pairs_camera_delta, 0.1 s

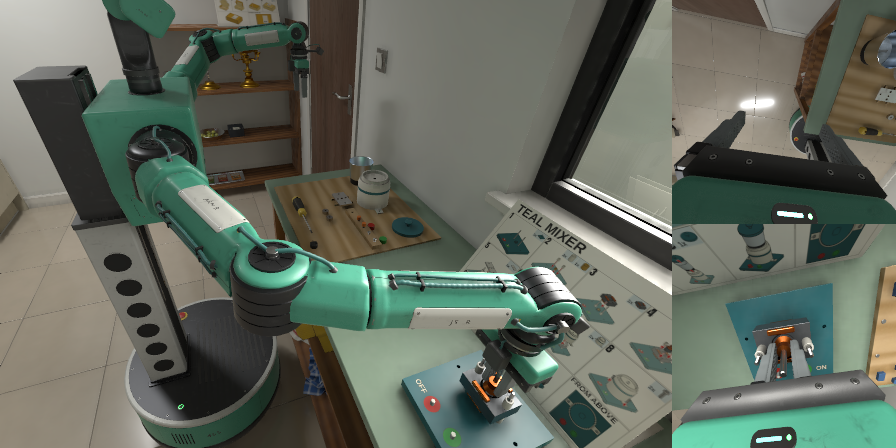R 279 276 586, -3 82 58, 35 55 -76, 20. L -146 -547 1373, -3 82 57, 35 54 -77, 110. Base. Camera 647, 3 -82 -57

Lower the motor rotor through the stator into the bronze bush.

R: position x=+0 y=+1 z=+1 grip=-6 | L: position x=+0 y=+0 z=+0 rotation rx=+0.0 ry=+0.0 rz=-0.1 | base forward=+0 left=+0 turn_left=+0.0
